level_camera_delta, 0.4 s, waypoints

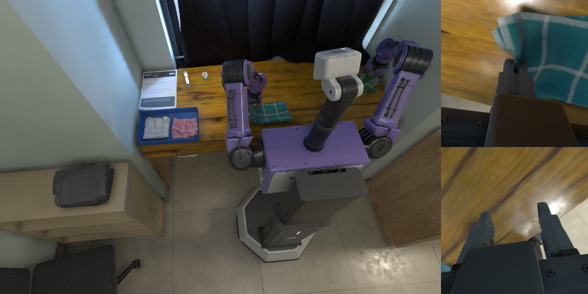R 701 1018 897, 0 100 -1, 86 0 -50, 56. L 102 1119 827, -14 99 -2, 99 14 8, 4. Base. Camera 1179, -4 88 47, 100 4 0

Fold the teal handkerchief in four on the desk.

R500500500 L483502500501500496499 B500500500
